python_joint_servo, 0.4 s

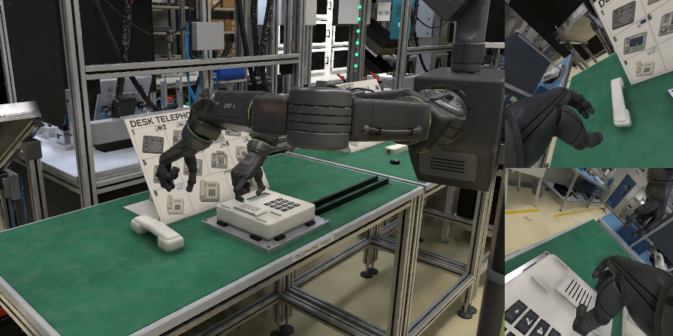R joints 80 -3 -89 70 88 -52 -11, 486 199 88, -2 -1 -100, 16 99 -1, 32, tips 13 8 91, 13 70 91, 5 36 62, -8 34 55, -18 33 50. L joints 120 74 -123 104 70 -58 52, 542 400 171, -1 -2 -100, -97 -26 1, 31, tips 13 -17 104, 20 -61 105, 5 -62 105, -8 -34 56, -18 -33 50. Torso joints 756. Base. Camera -105 1139 506, 51 -81 -29, -85 -53 0
right.servo_j([1.396, -0.044, -1.557, 1.223, 1.529, -0.909, -0.185])
right.gripper.move(0.032)
right.move_thumb(0.013, 0.008, 0.091)
right.move_index(0.013, 0.070, 0.091)
right.move_middle(0.005, 0.036, 0.062)
right.move_ring(-0.008, 0.034, 0.055)
right.move_little(-0.018, 0.033, 0.050)
left.servo_j([2.095, 1.287, -2.149, 1.819, 1.214, -1.015, 0.909])
left.gripper.move(0.031)
left.move_thumb(0.013, -0.017, 0.104)
left.move_index(0.020, -0.061, 0.105)
left.move_middle(0.005, -0.062, 0.105)
left.move_ring(-0.008, -0.034, 0.056)
left.move_little(-0.018, -0.033, 0.050)
torso.move(0.756)
base.move(0.000, 0.000, 0.000)

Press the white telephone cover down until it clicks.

right.servo_j([1.394, -0.012, -1.556, 1.255, 1.524, -0.906, -0.187])
right.gripper.move(0.025)
right.move_thumb(0.013, 0.014, 0.090)
right.move_index(0.013, 0.065, 0.091)
right.move_little(-0.018, 0.033, 0.049)
left.gripper.move(0.032)
left.move_ring(-0.009, -0.034, 0.055)
